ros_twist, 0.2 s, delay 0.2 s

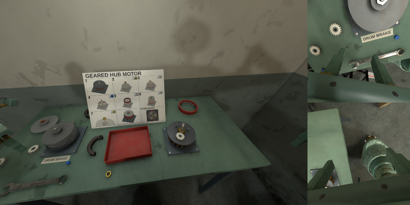R 318 -356 234, 0 -1 -100, -92 -38 1, 110. L 271 535 129, -1 -1 -100, -21 -98 1, 56. Base. Camera 174 14 484, 76 13 -64, 17 -99 0

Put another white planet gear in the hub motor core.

right_twist: {linear: {x: 0.000, y: 0.000, z: 0.000}, angular: {x: 0.00, y: 0.00, z: 0.00}}
right_gripper: {position: 0.110}
left_twist: {linear: {x: -0.067, y: 0.216, z: -0.017}, angular: {x: -0.01, y: 0.02, z: 0.06}}
left_gripper: {position: 0.056}
cmd_vel: {linear: {x: 0.000, y: 0.000}, angular: {z: 0.00}}
